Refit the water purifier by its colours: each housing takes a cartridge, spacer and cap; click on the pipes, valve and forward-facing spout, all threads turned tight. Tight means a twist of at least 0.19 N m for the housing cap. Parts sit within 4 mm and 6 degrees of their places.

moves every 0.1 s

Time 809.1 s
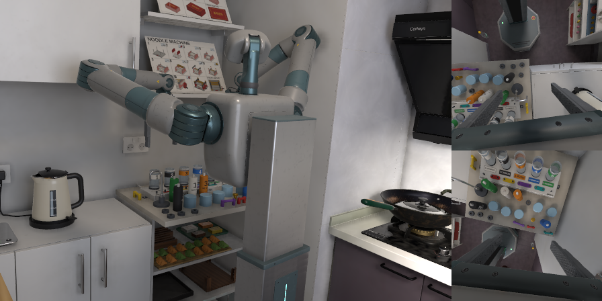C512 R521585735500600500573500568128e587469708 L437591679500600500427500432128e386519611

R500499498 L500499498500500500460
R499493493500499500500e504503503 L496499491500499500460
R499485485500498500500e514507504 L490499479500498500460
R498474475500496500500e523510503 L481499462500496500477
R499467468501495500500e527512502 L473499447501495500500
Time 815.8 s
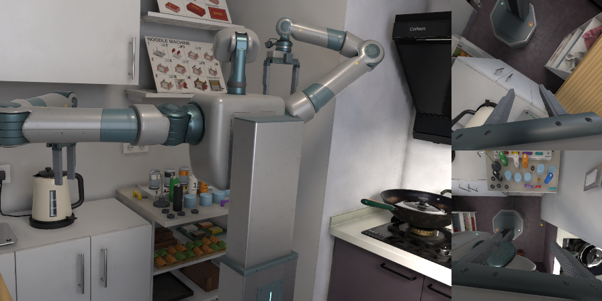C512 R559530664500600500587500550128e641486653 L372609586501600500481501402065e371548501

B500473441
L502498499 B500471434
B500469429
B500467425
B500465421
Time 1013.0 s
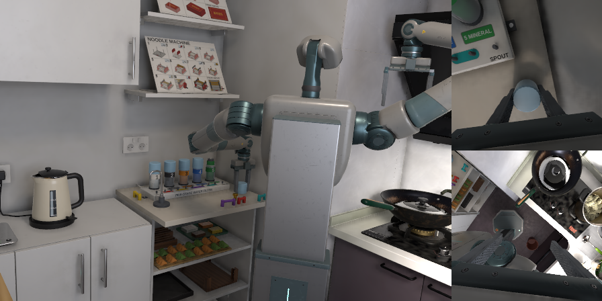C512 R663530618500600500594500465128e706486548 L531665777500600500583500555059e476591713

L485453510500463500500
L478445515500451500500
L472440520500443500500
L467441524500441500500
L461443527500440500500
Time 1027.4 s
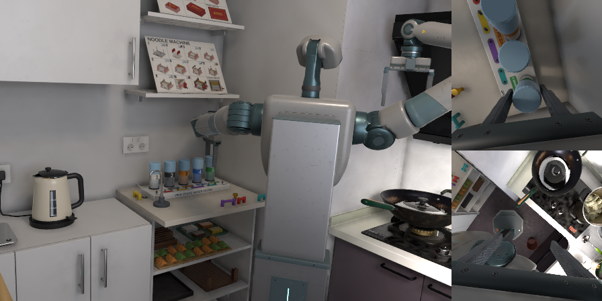C512 R663530618500600500594500465128e706486548 L488640806500600500440500580070e478573721

L501499498500441500500
L500498499500464500500
L500498499
L500498499500496500500
hold
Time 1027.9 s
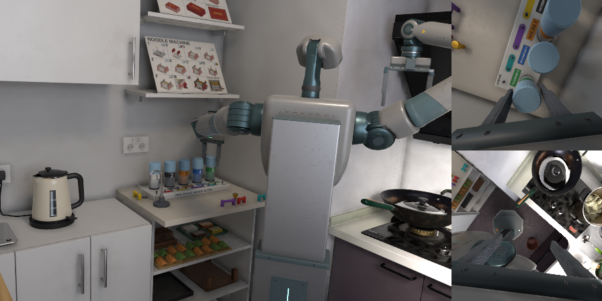C512 R663530618500600500594500465128e706486548 L488640806500600500408500538070e479573721

hold
hold
L500499498500524500485
L500499498500548500500
L501499498500565500500
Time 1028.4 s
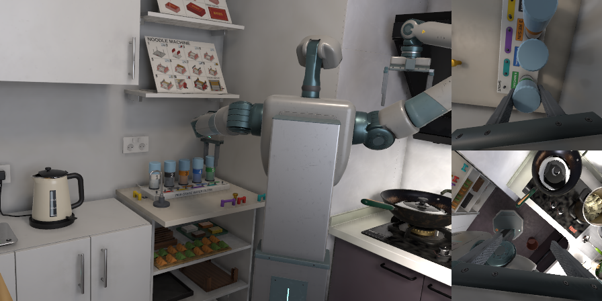C512 R663530618500600500594500465128e706486548 L488640806500600500426500567059e479573721

L501499498500569500500
L501499498500570500500
L501499498500570500500
L500499498500570500500
L500499498500570500500
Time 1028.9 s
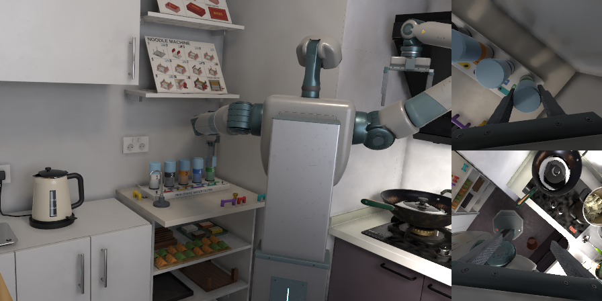C512 R663530618500600500594500465128e706486548 L488640806500600500523500597059e478571721

L500499498500570500500
L501499498500570500500
L501499498500570500500
L501499498500570500500
L500499498500570500500
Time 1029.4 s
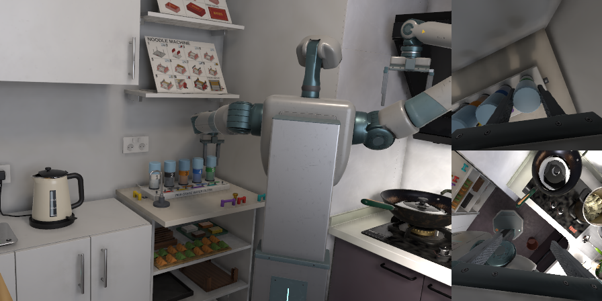C512 R663530618500600500594500465128e706486548 L488640806500600500596500527059e478570721

L500499498501569500500
L500499498501569500500
L500499498501570500500
L500499498501570500500
L500499498501570500500
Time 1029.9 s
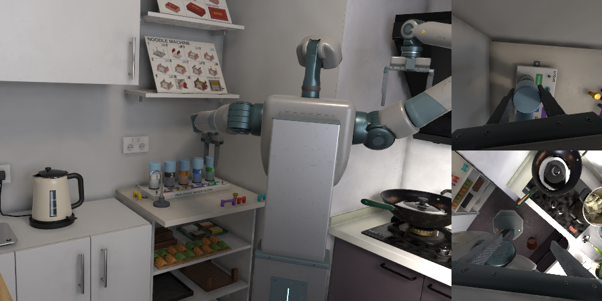C512 R663530618500600500594500465128e706486548 L488640806500600500570500429059e477568721

L500499498500570500500
L500499498500570500500
L500499498500570500500
L500499498500570500500
L500499498500570500500
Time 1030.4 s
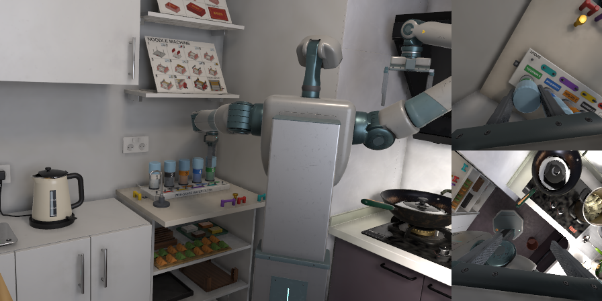C512 R663530618500600500594500465128e706486548 L488640806500600500471500404059e477567722

L500499498500570500500
L500499498500570500500
L500499498500570500500
L500499498500569500500
L500499498500553500500
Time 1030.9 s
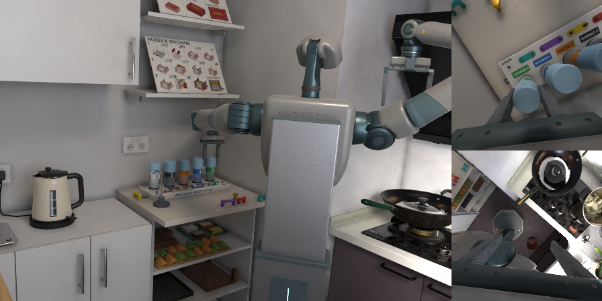C512 R663530618500600500594500465128e706486548 L488640806500600500402500478059e477566722

L500499498500529500511
L500499499500494500500
L500499499500464500500
L501499499500444500500
L501499498500436500500
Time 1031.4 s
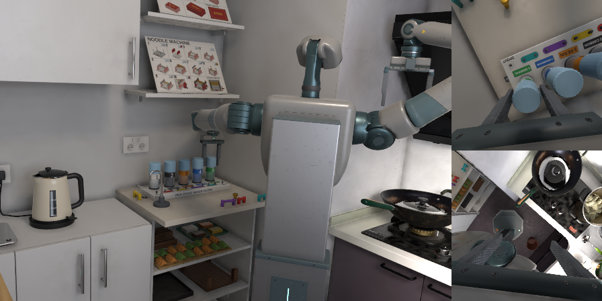C512 R663530618500600500594500465128e706486548 L488640806500600500413500450070e477566722

L500499498501434500500e501506501
L500499499501433500500
L500499499501433500500
L500498499500433500500
L500499498500434499500
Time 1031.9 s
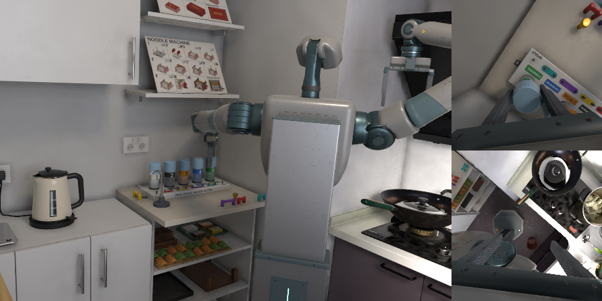C512 R663530618500600500594500465128e706486548 L488640806500600500497500400070e477568721

L500499498500434499500
L500499498500433500500
L500499499500433500500
L500499499500433500500
L500499499500434500500
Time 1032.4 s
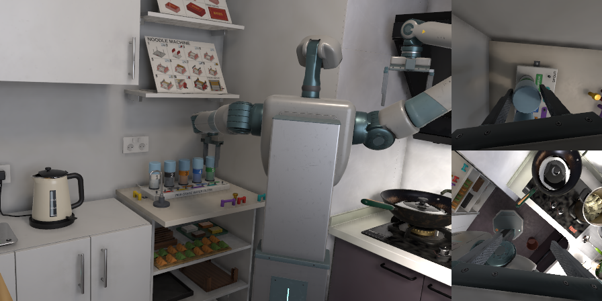C512 R663530618500600500594500465128e706486548 L488641806500600500578500437070e478569721

L500498499500450500500
L500498499500473500486
L500498499501507500500
L500499498501537500500
L500499498501558500500
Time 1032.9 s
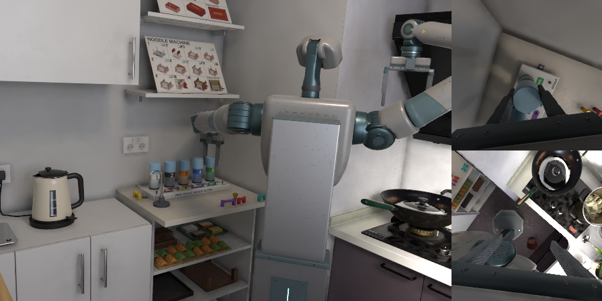C512 R663530618500600500594500465128e706486548 L488640806500600500588500452059e477569721

L500499498500566500500
L500499498500569500500
L500499498501569500500
L500499498501569500500
L500499498501569500500
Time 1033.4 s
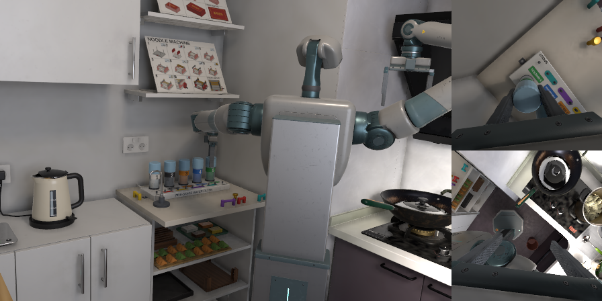C512 R663530618500600500594500465128e706486548 L488641806500600500502500400059e477568721

L500499498501569500500
L500499498501569500500
L501499498501568500500
L501499498501568500500
L501499498501552500500
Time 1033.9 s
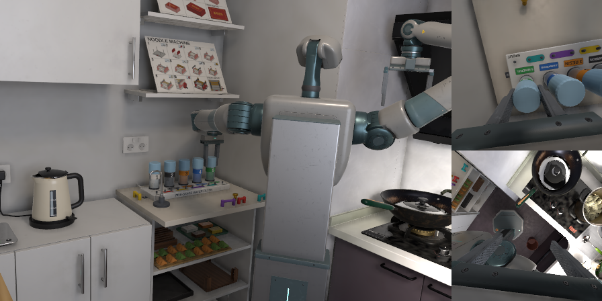C512 R663530618500600500594500465128e706486548 L488641806500600500415500447059e477567722

L500499498500529500500
L500499498500511500500
hold
hold
L500499498500514500500
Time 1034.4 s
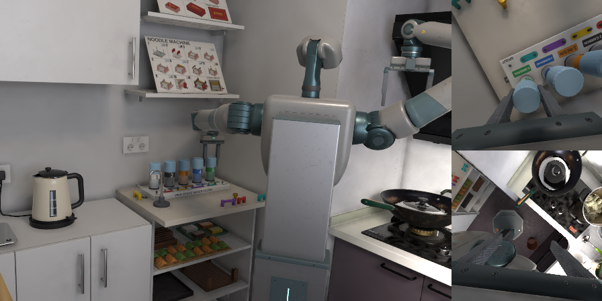C512 R663530618500600500594500465128e706486548 L488641806500600500408500462059e477567722

L500499498500525500500
L500499498500524500500
hold
hold
hold
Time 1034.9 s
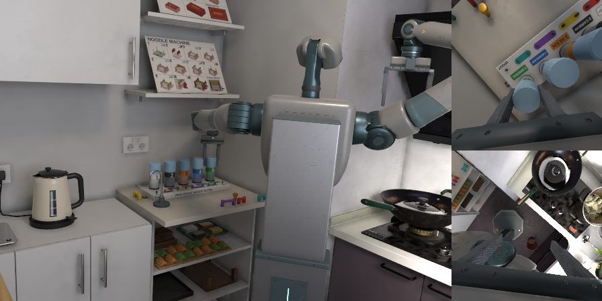C512 R663530618500600500594500465128e706486548 L488641806500600500401500484059e477567722

hold
L500498498500501500513
L500495498
L500482499500500500500
L501467498
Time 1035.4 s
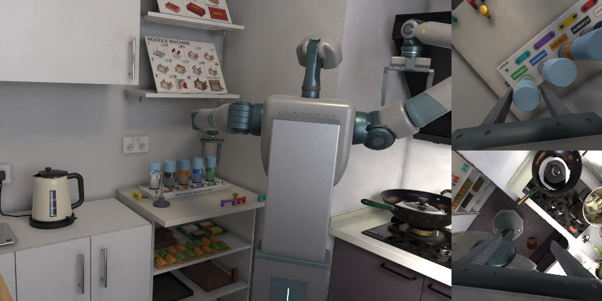C512 R663530618500600500594500465128e706486548 L488638806500600500401500484072e477566722

L506457493501501500500
L514456484500503500500
L526471471500507500500e475497488
L539489461500512499461
L549508453500518499500
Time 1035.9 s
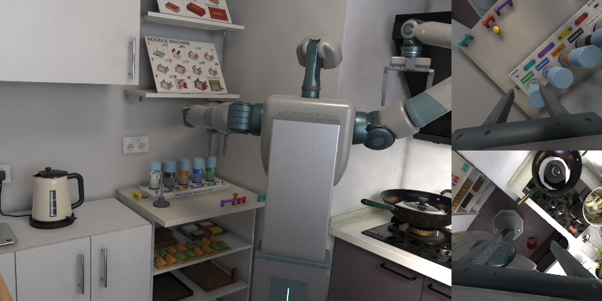C512 R663530618500600500594500465128e706486548 L498625796500600501400500494051e467562717

L555520451499524499500
L559529452499528500500
L561534455499529500500
L562536456499525499500
L563536457499520499500
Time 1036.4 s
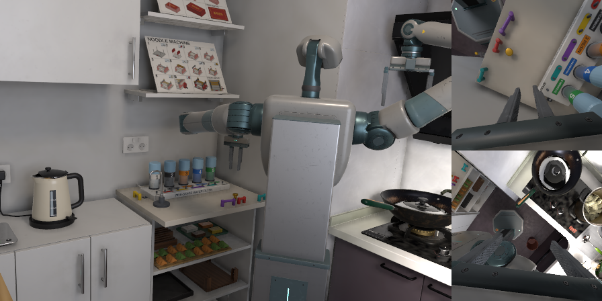C512 R663530618500600500594500465128e706485548 L523639776499600501406499533033e464570714

L562534457499517499500
L563532458499518499500
L561531459500522499500
L559529461500527499500
L549524467500528500500
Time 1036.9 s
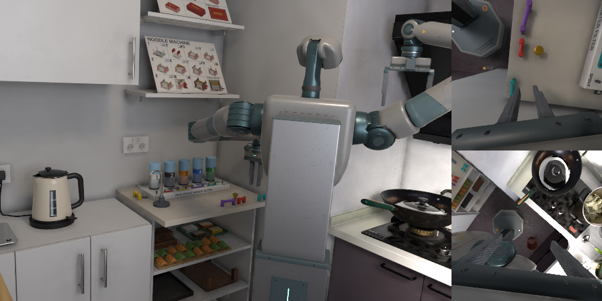C512 R663530618500600500594500465128e706485548 L550653758500600501422500562033e474579717

L537518475499524500500
L521510485500515500500
L509504493500507499500
L502500497
hold
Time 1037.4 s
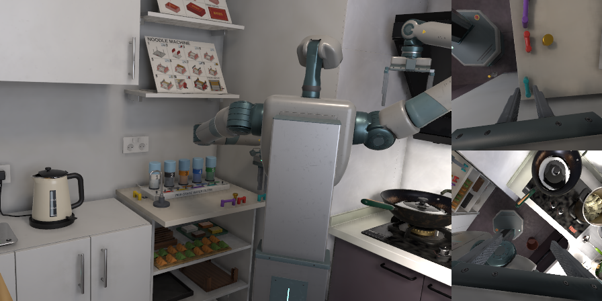C512 R663530618500600500594500465128e706486548 L558657753500600500434500575033e480582719

L499499499
hold
hold
hold
L499499500
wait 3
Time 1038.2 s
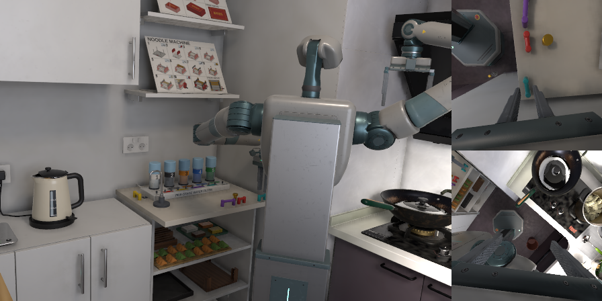C512 R663530618500600500594500465128e706486548 L558657753500600500434500575033e480582719

L499512500
L499524500
L499527499
L499519500500500500500
L499509500
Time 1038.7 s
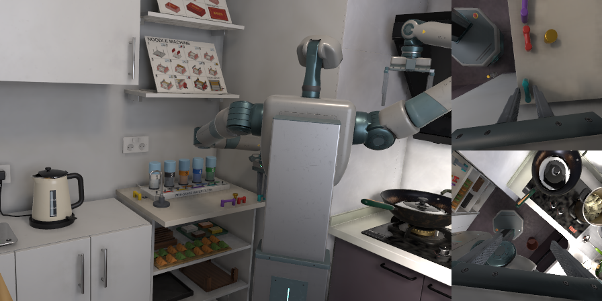C512 R663530618500600500594500465128e706486548 L558664753500600500434500575033e481586718

L499503499500500500467
hold
hold
hold
L499498500500499500500
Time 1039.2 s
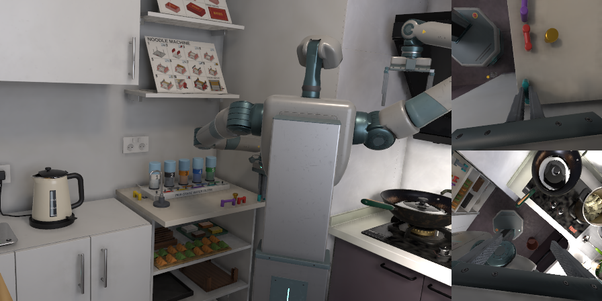C512 R663530618500600500594500465128e706486548 L558665753500600500434500575011e481586718

L497490501500493500500
L494480503500484500500
L488473506500469500500
L481471509500456500500
L472474512500447500500
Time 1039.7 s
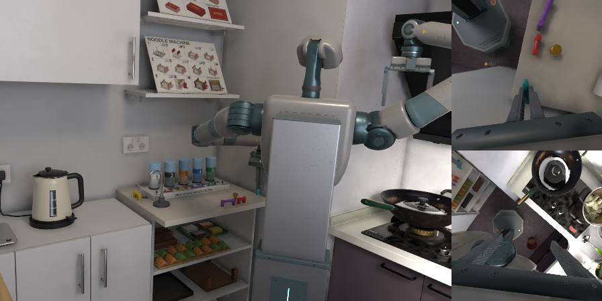C512 R663530618500600500594500465128e706486548 L553657756500600500410500543011e478584717

L465478516500444500500
L456485519500442500500
L450491522500442500500
L445496523500441500500
L444498524500442500500
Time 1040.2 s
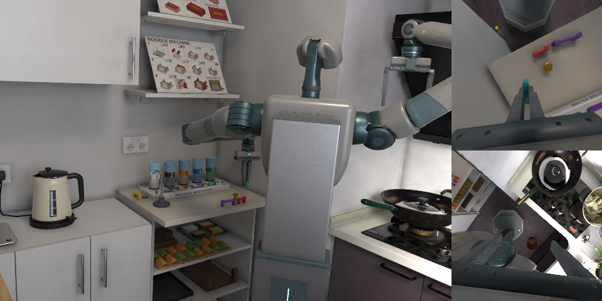C512 R663530618500600500594500465128e706486548 L533652766500600500410500457011e467581713

L444500523500442500500
L446501522500442501500
L450501521501441501500
L452501519501441501500
L455501518501442500500
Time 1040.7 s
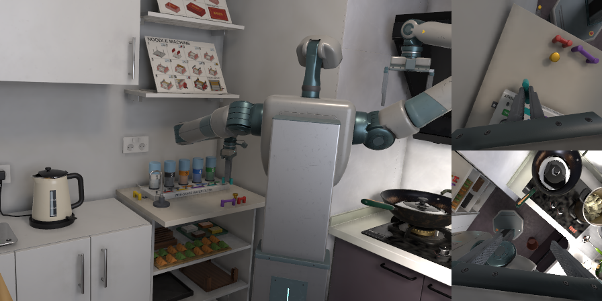C512 R663530618500600500594500465128e706486548 L512652775500600500469500405011e460581708

L456502517500442500500
L459501516500444500500
L462501515500448501500
L470501512501458501500
L478500508501470501500
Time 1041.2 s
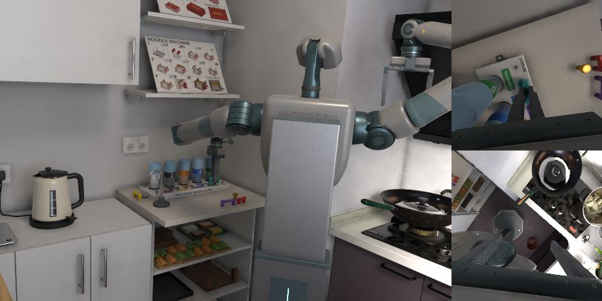C512 R663530618500600500594500465128e706486548 L494653783500600499553499415011e457581706

L488499504501483501500
L495499501
L499499499500498500500
L500499499
hold
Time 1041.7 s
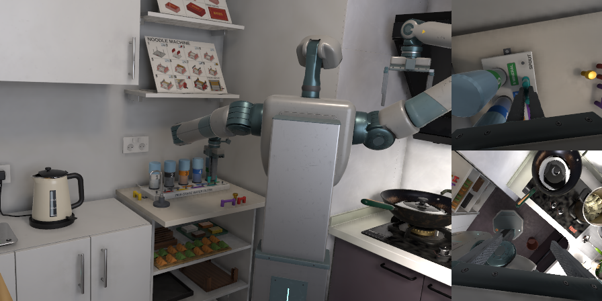C512 R663530618500600500594500465128e706486548 L492653784500600500561500421011e457581706

hold
L500502499
L501506499
L501511499
L501513499
L500516499
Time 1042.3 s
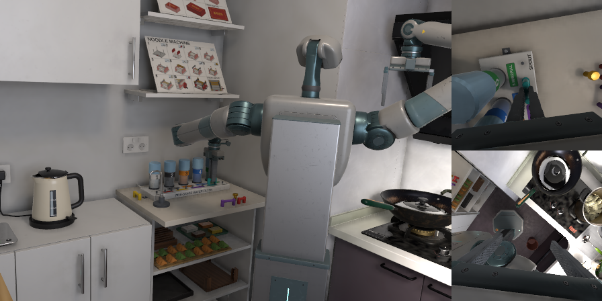C512 R663530618500600500594500465128e706485548 L492657784500600500561500421011e458583706

L500517499
L500519498
L499522498
L499523498
L499520498
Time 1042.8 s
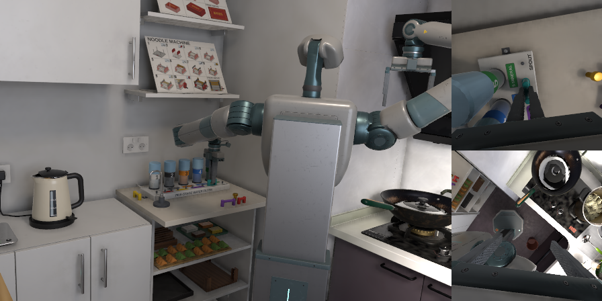C512 R664530617500600500594500465128e706485549 L492658784500600501561501421011e459583706

L499510498
L499500498
L499498498
hold
hold
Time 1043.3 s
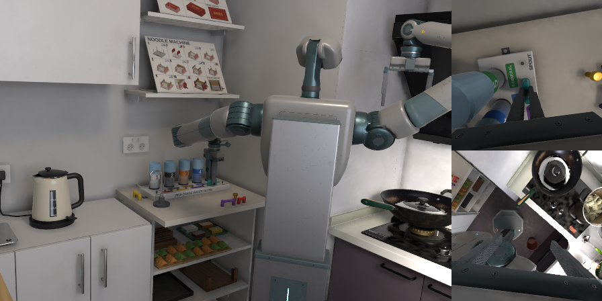C512 R663530619500600500594500465128e706485549 L492658784500600500561500421011e458583706

L500498499
hold
L500498499500500500518
hold
hold
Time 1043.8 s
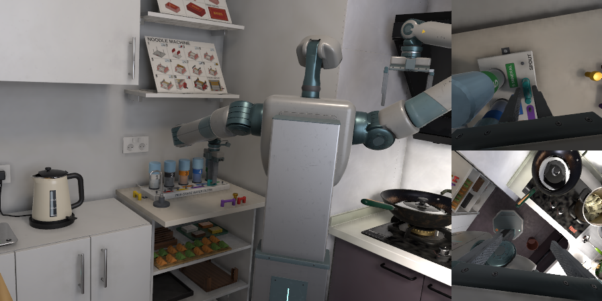C512 R663530618500600500594500465128e706485548 L492658784500600500561500421030e457583706

hold
L500497498
L501487497
L502477494
L508474482500501500500
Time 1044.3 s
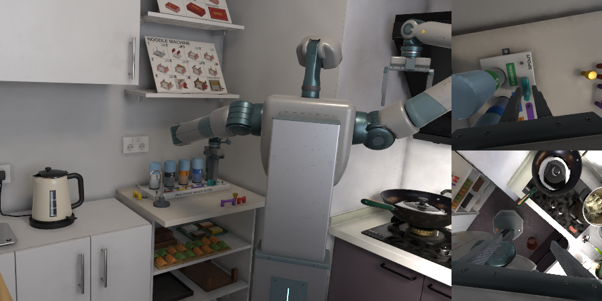C512 R663530618500600500594500465128e706485548 L492653783500600500561500421029e456582706

L513480466500502500504
L519491450500503500500
L522500439500504500500
L525506434499504500500
L526509432499505499500
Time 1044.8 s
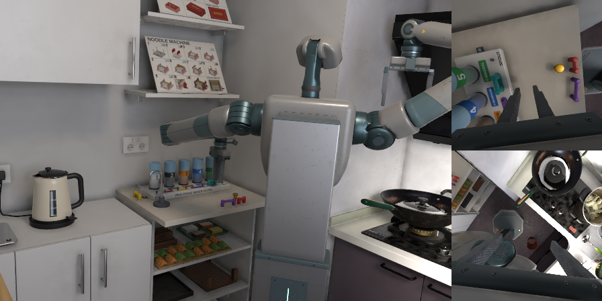C512 R663530618500600500594500465128e706485548 L501651760499600501557501418033e446580696

L526511431499505499500
L525511431499505499500
L524510433499505499500
L523509438499505500500
L519507449499504500500
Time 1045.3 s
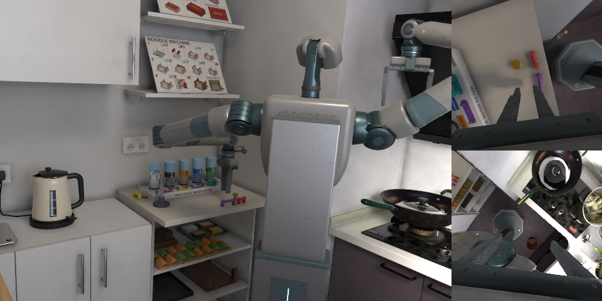C512 R663530618500600500594500465128e706485549 L511655731500600501550501414033e438582688

L515505463499504500500
L509503478
hold
hold
hold
hold
